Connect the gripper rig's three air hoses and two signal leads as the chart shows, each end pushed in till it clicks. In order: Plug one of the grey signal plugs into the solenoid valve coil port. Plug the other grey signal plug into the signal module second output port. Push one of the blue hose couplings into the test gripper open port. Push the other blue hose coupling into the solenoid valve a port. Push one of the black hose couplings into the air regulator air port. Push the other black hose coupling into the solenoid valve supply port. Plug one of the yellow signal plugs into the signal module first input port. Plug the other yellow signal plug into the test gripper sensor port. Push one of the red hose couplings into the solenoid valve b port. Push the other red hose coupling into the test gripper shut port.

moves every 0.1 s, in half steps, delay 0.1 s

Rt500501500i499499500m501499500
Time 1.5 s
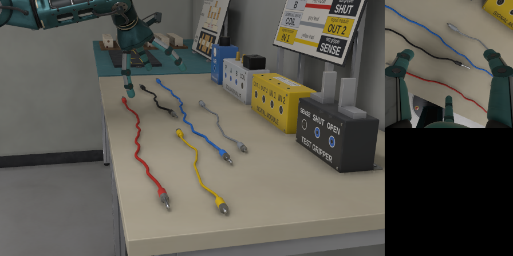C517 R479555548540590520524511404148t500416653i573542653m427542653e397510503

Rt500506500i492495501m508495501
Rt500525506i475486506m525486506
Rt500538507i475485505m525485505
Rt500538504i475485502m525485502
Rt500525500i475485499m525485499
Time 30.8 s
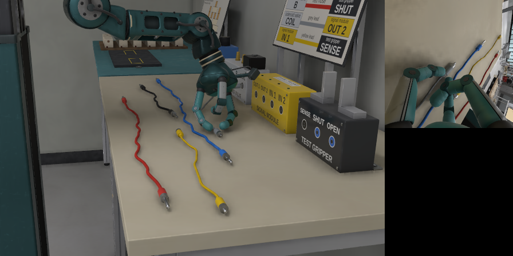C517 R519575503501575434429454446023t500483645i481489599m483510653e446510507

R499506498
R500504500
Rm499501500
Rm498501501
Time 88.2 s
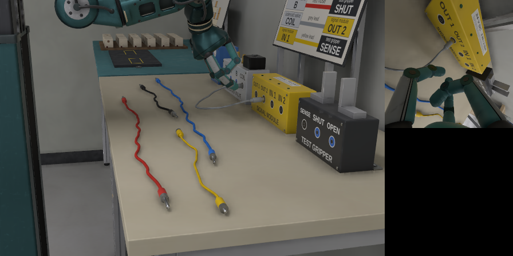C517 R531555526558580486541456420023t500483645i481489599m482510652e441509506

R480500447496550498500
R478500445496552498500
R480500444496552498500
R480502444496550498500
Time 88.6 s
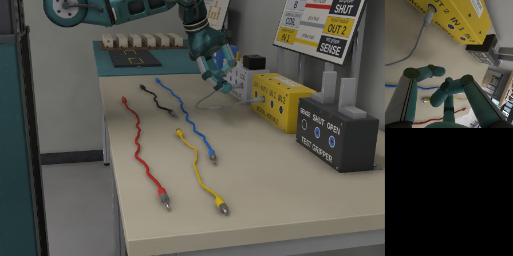C517 R526555514549579463508454412023t500483645i481489599m482510652e435509505

R482502443498550497500
R482504443498550497500
R480506444498550497500
R480508444497550495500
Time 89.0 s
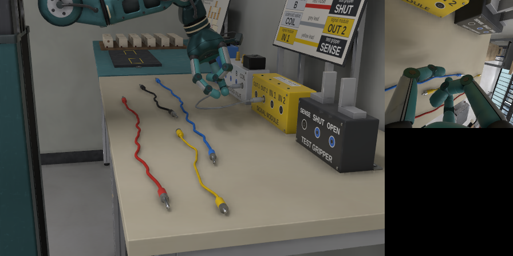C517 R521555501533577446474452416023t500483645i481489599m482510652e433508505

R481510445497550495500
R482514447498550497500
R483518449498550497500
R486522452498550497500
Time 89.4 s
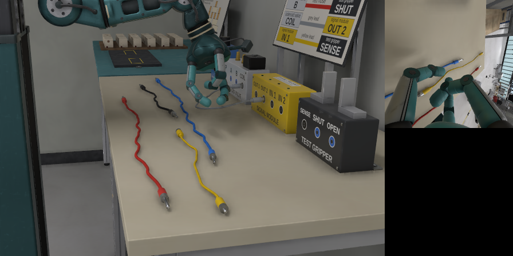C517 R517557489512576436443453433023t500483645i481489599m482510652e434509506

R492528458498546497500
R496534464498540497500
R498538475498524497500
R500538481499506498500
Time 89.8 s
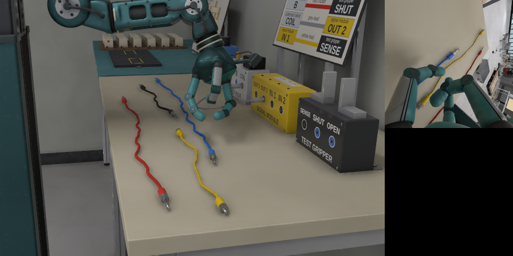C517 R514563479491575434423453457023t500483645i481489599m482510652e439509508

R500526488
R499514496
hold
hold
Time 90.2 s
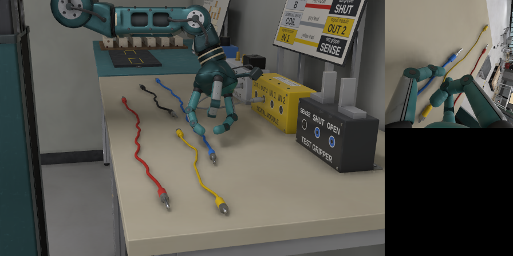C517 R514569477490575434421454459023t500483645i481489599m482510652e440509508

hold
R502504484
R503508472
R505510463
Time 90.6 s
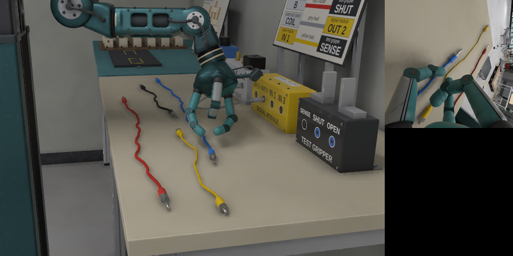C517 R514570475490575434421454459023t500483645i481489599m482510652e440509508

R505512463
R503518472
R502520482
R501518490
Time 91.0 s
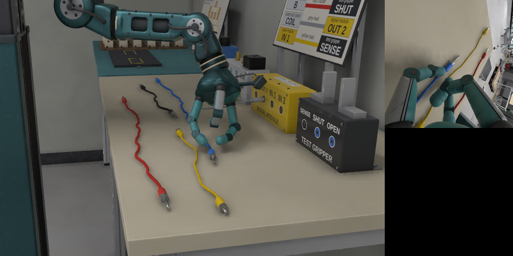C517 R515573468490575434421454459023t500483645i481489599m482510652e442510509

R499516496
R501510497
R500506500
R500504500m501500501
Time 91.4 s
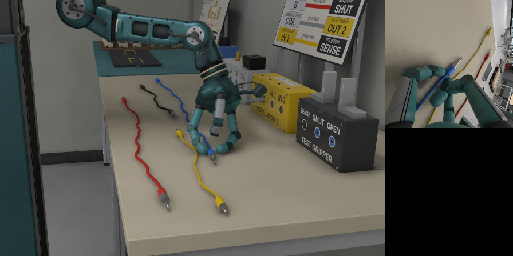C517 R515576467490575434421454459023t500483645i481489599m483510652e443510509

hold
Rm500500502
Rm499501502
Rt500507501
Rt500507502m505497501
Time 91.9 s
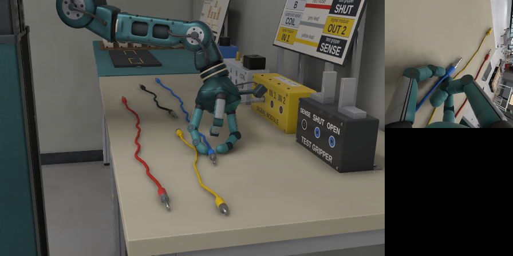C517 R515576467490575434421454459021t500483645i481489599m484509653e444510509

Rt500508501m511494495
Rt500510498m510494494
Rt500512496
Rt500514493m507496495
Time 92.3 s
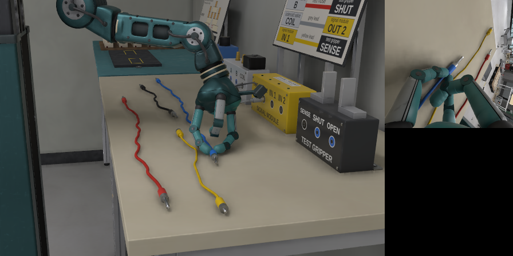C517 R515577467490575434421454459012t500491647i481489599m490506651e444510509

Rt500512493m509495495
Rm510494495
hold
hold
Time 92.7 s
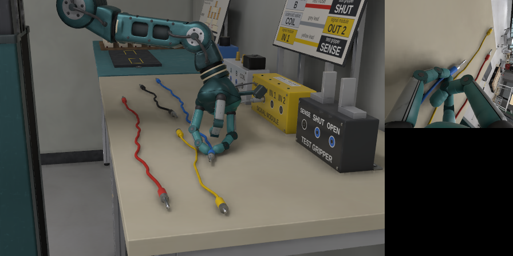C517 R515577467490575434421454459012t500493647i481489599m488507651e444510509

R502494499t500510493m511495494
R502486499
R502476499
R500470500500498500500
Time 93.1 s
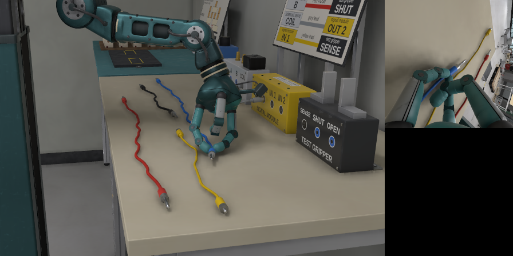C517 R515575466490575434421454459011t500493647i481489599m488507651e443510509

R501466497500490500500
R502466496500482500500
R506466494501472502500
R510466489501466502500
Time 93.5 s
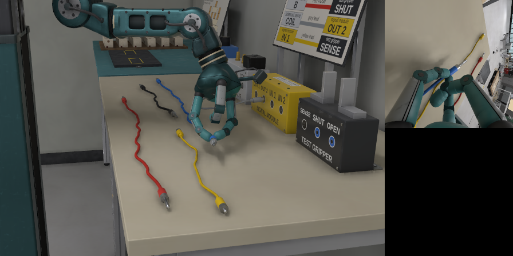C517 R515568466495575434424454453011t500493647i481489599m488507651e441510510

R513468487500464500500
R513470484500464500500
R515474483498464501500
R519478481497464499500
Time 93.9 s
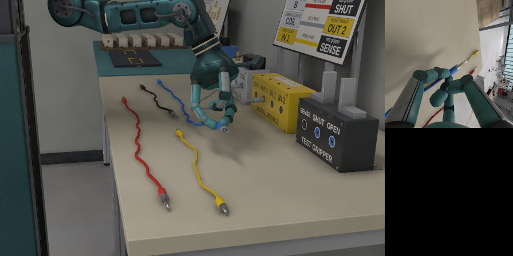C517 R518561464512575435439454435011t500493647i481489599m488507651e438509512

R519484481500464500500
R519488481500462500500
R520492480500460500500
R519496478500460500500
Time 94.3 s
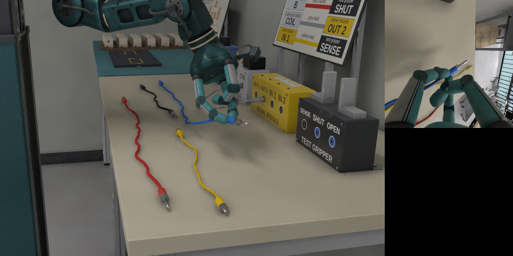C517 R523558460530575441459454421011t500493647i481489599m488507651e441509512

R518500476500458500500
R518502476500456500500
R518502476498456501500
R520502475498454501500
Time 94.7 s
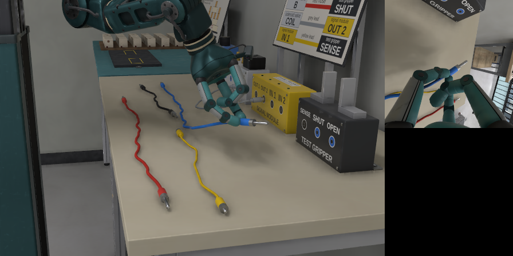C517 R527557455547575453486454412011t500493647i481489599m488507651e447510509

R520504475501454502500
R517506475501454502500
R517510475499452503500
R516512477501452504500
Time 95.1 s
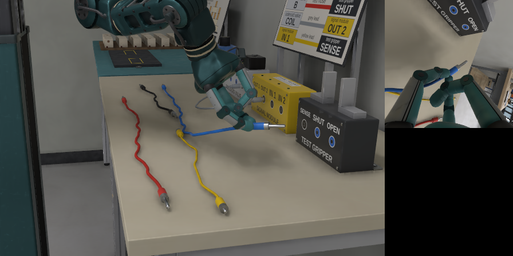C517 R531558451560575472517454413011t500493647i481489599m488507651e456509500

R516512480502454506500
R514514481500454507500
R512514485499454510500
R511516491499460510500
